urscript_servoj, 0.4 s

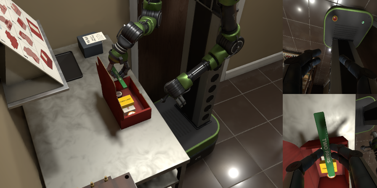R joints -41 8 110 -30 -90 -137, 460 35 974, 0 0 -100, -99 17 0, 15, tips 0 -24 145, 12 7 146, -12 9 146. L joints -1 -26 95 39 -91 94, 173 153 719, -41 2 -91, 2 -100 -3, 43, tips 0 31 146, 12 -29 146, -12 -30 147. Torso joints 691. Base. Camera 951 1010 2013, -36 -57 -74, -84 54 0
servoj([-0.7149, 0.1425, 1.9243, -0.5230, -1.5767, -2.3969]) # right
rq_move(225) # right
set_thumb([0.000, -0.024, 0.145]) # right
set_index([0.012, 0.007, 0.146]) # right
set_middle([-0.012, 0.009, 0.146]) # right
servoj([-0.0115, -0.4457, 1.6663, 0.6836, -1.5932, 1.6471]) # left
rq_move(168) # left
set_thumb([0.000, 0.031, 0.146]) # left
set_index([0.012, -0.029, 0.146]) # left
set_middle([-0.012, -0.030, 0.147]) # left
set_torso([0.691])
set_base([0.000, 0.000, 0.0000])

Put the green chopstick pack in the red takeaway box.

servoj([-0.8313, 0.3410, 1.5945, -0.5714, -1.5163, -2.2452]) # right
rq_move(254) # right
set_thumb([0.000, -0.012, 0.141]) # right
set_index([0.012, -0.002, 0.142]) # right
set_middle([-0.012, -0.001, 0.142]) # right
rq_move(167) # left
set_thumb([0.000, 0.030, 0.145]) # left
set_index([0.012, -0.030, 0.146]) # left
set_middle([-0.012, -0.030, 0.146]) # left
